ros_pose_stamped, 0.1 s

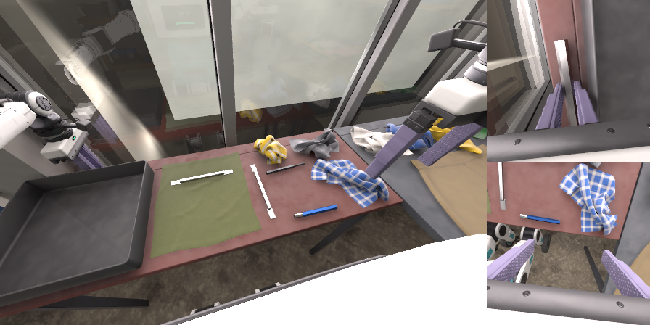R 277 -390 1024, 0 0 -100, 0 -100 0, 128. L 624 398 816, -1 -1 -100, -100 -2 1, 21. Base. Head -14 49. Camera 146 -19 1279, 64 -16 -75, -25 -97 0
right_pose: {position: {x: 0.2768, y: -0.3899, z: 1.0235}, orientation: {x: -1.000, y: 0.000, z: 0.000, w: 0.000}}
right_gripper: {position: 0.1280}
left_pose: {position: {x: 0.6241, y: 0.3976, z: 0.8155}, orientation: {x: 0.714, y: -0.701, z: -0.003, w: 0.007}}
left_gripper: {position: 0.0209}
base: {forward: 0.0000, left: 0.0000, turn_left: 0.000}
head: {pan: -0.248, tilt: 0.851}

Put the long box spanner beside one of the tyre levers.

left_pose: {position: {x: 0.6241, y: 0.3976, z: 0.8265}, orientation: {x: 0.714, y: -0.701, z: -0.003, w: 0.007}}
left_gripper: {position: 0.0002}
